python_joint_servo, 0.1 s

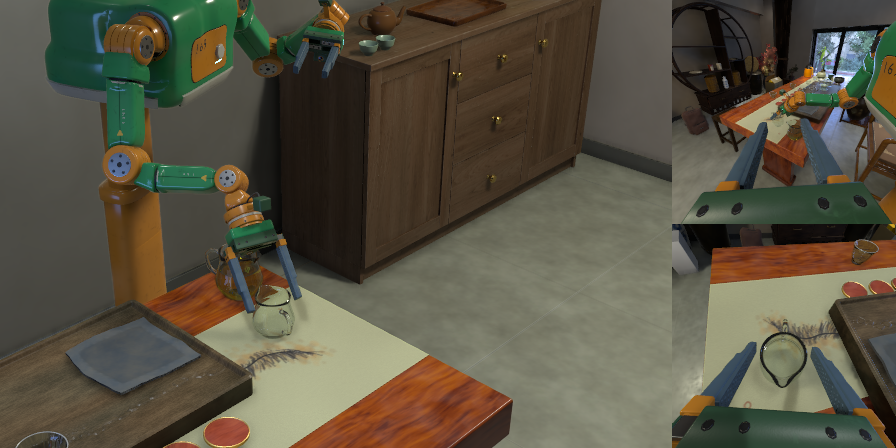R joints 4 26 -12 95 -10 -66 -124, 437 -331 69, 57 -42 -71, -59 -81 0, 80. L joints 0 36 24 123 -64 86 -42, 305 106 335, 21 -95 -21, -97 -23 10, 48. Torso joints 858. Camera 1130 -1630 1002, -36 81 -47, 91 41 1
right.servo_j([0.075, 0.447, -0.210, 1.661, -0.172, -1.146, -2.160])
right.gripper.move(0.080)
left.servo_j([-0.005, 0.637, 0.423, 2.154, -1.125, 1.494, -0.731])
left.gripper.move(0.048)
torso.move(0.858)

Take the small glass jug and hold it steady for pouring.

right.servo_j([0.083, 0.447, -0.212, 1.633, -0.172, -1.123, -2.158])
